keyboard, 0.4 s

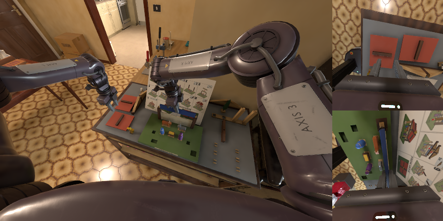R 64 497 386, 25 97 -8, 32 0 95, 7. L -321 531 437, 0 100 0, 24 0 97, 36. Base. Head 4 52. Camera 674, 0 79 61, 100 0 0

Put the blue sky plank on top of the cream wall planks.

R> f5 x7
